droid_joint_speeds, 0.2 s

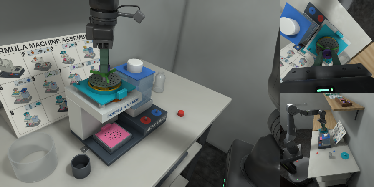R joints -19 32 66 0 82 167, 591 110 273, 0 0 -100, -52 85 0, 27. Torso joints 425. Base. Camera 286 524 516, 34 -77 -54, -88 -46 9

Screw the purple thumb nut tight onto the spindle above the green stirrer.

[0.00, 0.00, 0.00, -0.01, -0.01, -0.01, 0.65, 0.000, 0.000, 0.000, 0.00]
